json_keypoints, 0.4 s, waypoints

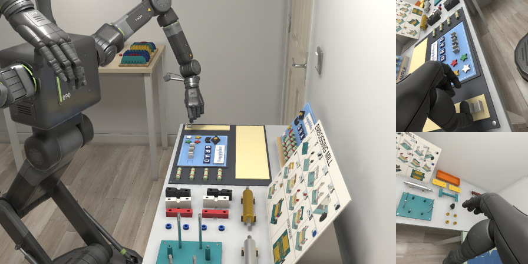R 425 -407 527, -1 0 -100, 100 0 -1, 96, tips 15 -12 123, 21 106 124, 4 106 125, -13 107 122, -28 104 102. L 264 455 37, 1 0 -100, -55 83 0, 15, tips 17 -26 106, 17 -68 108, 7 -44 74, -10 -40 66, -22 -39 59. Base. Camera 1080 -1048 818, -42 80 -44, 89 45 -2
{"right": {"points": [425.3, -406.6, 646.8, 366.7, -406.8, 527.1, 482.7, -406.6, 526.5], "thumb": [15.0, -12.0, 123.1], "index": [21.1, 105.6, 124.2], "middle": [4.0, 106.3, 125.3], "ring": [-12.5, 106.7, 121.6], "little": [-28.1, 104.4, 102.2]}, "left": {"points": [263.1, 454.5, 157.0, 254.0, 469.4, 37.0, 273.5, 440.1, 37.1], "thumb": [17.1, -25.9, 106.3], "index": [17.0, -68.5, 108.1], "middle": [6.6, -43.8, 74.2], "ring": [-10.2, -40.1, 65.7], "little": [-21.6, -39.3, 59.3]}, "base": [0.0, 0.0, 0.000]}

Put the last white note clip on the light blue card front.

{"right": {"points": [425.6, -406.3, 646.8, 366.9, -406.5, 527.1, 482.9, -406.3, 526.5]}, "left": {"points": [258.9, 472.4, 145.7, 252.4, 488.5, 25.6, 266.1, 455.7, 25.8], "thumb": [16.9, -25.5, 106.6], "index": [16.9, -68.5, 108.1], "middle": [6.6, -43.9, 74.3], "ring": [-10.2, -40.1, 66.0], "little": [-21.1, -39.2, 59.5]}, "base": [-0.1, 0.0, 0.000]}
